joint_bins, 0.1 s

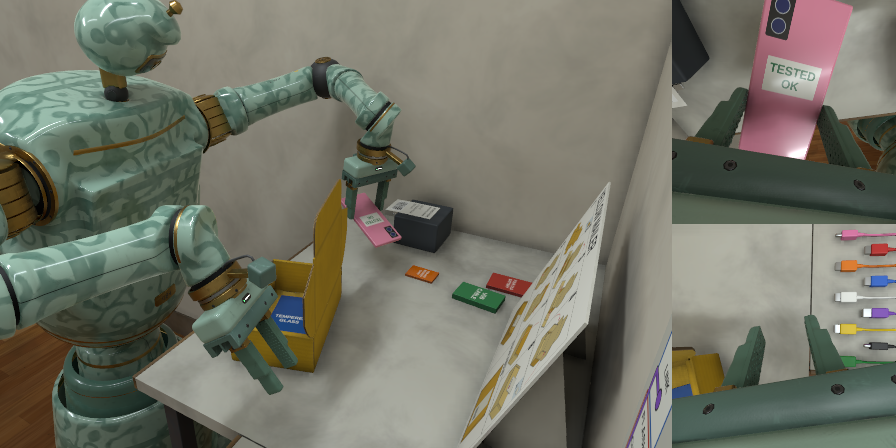R joints 112 54 -100 130 83 -89 101, 536 -202 896, 56 4 -83, 10 -100 2, 40. L joints 129 55 -113 110 141 -111 55, 476 292 914, -13 8 -99, -53 -85 0, 70. Torso joints 200. Base. Camera 786 -617 1335, -35 83 -43, 92 39 1

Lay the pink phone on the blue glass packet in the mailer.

128 128 128 128 128 128 128 93 132 128 130 149 130 129 132 151 128 128 128 128
